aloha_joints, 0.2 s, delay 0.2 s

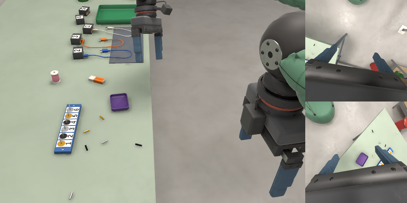R joints 82 72 -76 103 115 -80 70, 727 -416 169, 1 51 -86, 63 67 40, 110. L joints 103 44 -84 119 106 -98 77, 630 117 284, 0 0 -100, 0 100 0, 110. Torso joints 614. Camera 864 421 686, -13 -76 -64, -98 17 0
[1.803, 0.767, -1.464, 2.080, 1.844, -1.719, 1.343, 1.00, 1.435, 1.253, -1.326, 1.806, 2.000, -1.402, 1.219, 1.00, 0.614]

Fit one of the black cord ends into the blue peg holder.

[1.804, 0.766, -1.463, 2.079, 1.845, -1.719, 1.343, 1.00, 1.507, 1.218, -1.391, 1.801, 1.998, -1.404, 1.264, 1.00, 0.614]
